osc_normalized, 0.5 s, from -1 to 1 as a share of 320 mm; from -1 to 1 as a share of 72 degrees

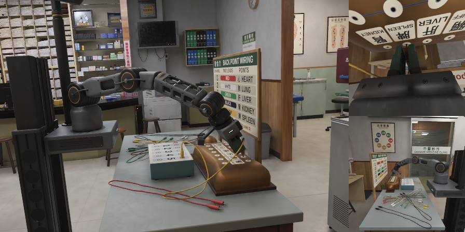R 648 -396 108, 49 0 -87, -1 100 0, 11. Base. Camera 323 -1284 390, 11 98 -16, 99 -12 -6

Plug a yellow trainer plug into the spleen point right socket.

[0.000, 0.001, -0.074, 0.000, 0.000, 0.000, 1.00, 0.000, 0.000, 0.000]
